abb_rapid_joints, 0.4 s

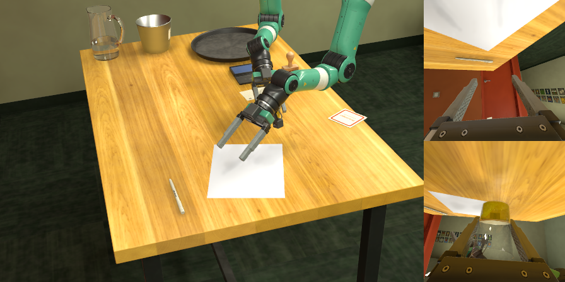R joints -34 -21 118 28 -46 -35, 238 60 80, 44 71 -55, -85 53 0, 65. L joints 0 12 94 0 -49 0, 535 200 128, 84 0 -54, 0 100 0, 80. Torso joints 559. Base. Camera 1412 1219 994, -53 -67 -53, -76 65 -6
T_ROB_R: MoveAbsJ [-33.9,-21.5,117.7,28.4,-45.8,-34.7], vmax, fine, tool0;
T_ROB_R: g_MoveTo 65.2;
T_ROB_L: MoveAbsJ [0.0,11.9,94.4,0.0,-49.1,0.0], vmax, fine, tool0;
T_ROB_L: g_MoveTo 80.0;
Set_torso [558.6];
Set_base [0.0,0.0,0.0];

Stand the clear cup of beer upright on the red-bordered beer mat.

T_ROB_R: MoveAbsJ [-59.8,-23.6,117.3,17.4,-38.6,-20.5], vmax, fine, tool0;
T_ROB_R: g_MoveTo 63.1;
Set_base [0.2,0.1,0.0];
